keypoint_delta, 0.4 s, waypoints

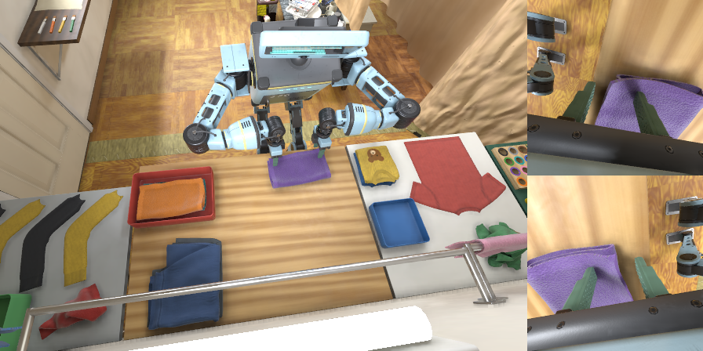R 69 1026 586, 3 99 -12, -18 12 98, 56. L 284 1027 632, 2 99 -11, 19 -12 -97, 56. Base. Camera 1835, 2 90 43, 100 -2 0

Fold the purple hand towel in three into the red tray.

R500515505501495494503502482 L499515506502494491504501481
